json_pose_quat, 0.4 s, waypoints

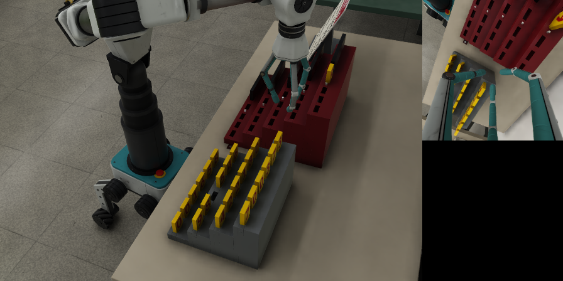R 633 -88 1020, 1 0 -100, 99 15 1, 40, tips 0 -26 200, 23 14 199, -23 13 199. Base. Camera 984 -941 1772, -41 59 -70, 85 53 -5
{"arm": {"position": [0.633, -0.088, 1.020], "rotation": [0.004, 0.652, 0.758, 0.004], "gripper": 0.040, "thumb": [0.000, -0.026, 0.200], "index": [0.023, 0.014, 0.199], "middle": [-0.023, 0.013, 0.199]}, "base": [0.000, 0.000, 0.000]}

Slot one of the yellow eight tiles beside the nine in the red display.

{"arm": {"position": [0.608, -0.198, 0.980], "rotation": [0.001, 0.650, 0.760, -0.003], "index": [0.023, 0.013, 0.199], "middle": [-0.023, 0.014, 0.199]}}
